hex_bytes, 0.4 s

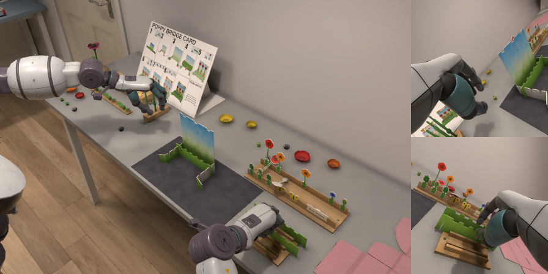R 135 860 617, 37 89 27, 72 -46 53, 0, tips 24 60 149, 29 93 155, 8 54 93. L -218 774 1108, 38 92 7, -91 38 -17, 26, tips 22 -34 153, 30 -81 155, 5 -81 154. Base. Camera 922, -3 64 77, 100 4 0

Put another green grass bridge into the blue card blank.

80274397E80280F824FFF800800800800800800800800800800800800800800800C78800800800800800800800800800800800800
